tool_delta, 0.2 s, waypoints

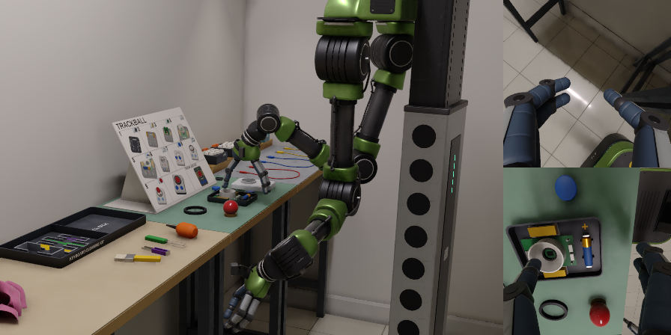R -7 525 2033, 0 100 0, 93 0 -37, 126, tips 0 -72 146, 12 72 147, -12 71 148. L -35 720 1484, -56 82 -11, -20 0 98, 44, tips 0 31 145, 12 -30 147, -12 -30 146. Base. Camera 1379, 1 22 98, 100 -2 0

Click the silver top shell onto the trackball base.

R500500499500499502500t500500499i500499500m500499499 L500500500500500500501t500500500i500500500m500500500 B500500500
